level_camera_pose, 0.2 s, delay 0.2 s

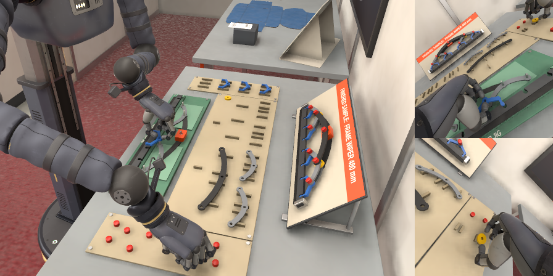R -31 647 470, 0 100 0, 97 0 -26, 18, tips 17 24 107, 17 70 108, 6 44 74, -10 40 66, -22 39 59. L -128 625 868, -1 99 -11, -95 2 32, 4, tips 18 -33 107, 18 -59 108, 7 -45 63, -11 -42 56, -22 -41 51. Camera 658, 1 58 81, 100 -2 0
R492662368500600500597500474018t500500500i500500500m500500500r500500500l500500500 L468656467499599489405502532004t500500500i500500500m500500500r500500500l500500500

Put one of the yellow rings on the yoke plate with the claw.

R492663368500600500597500474009t501505500i501491500m500499499 L468658467498599488406502533000t500494497i501506497
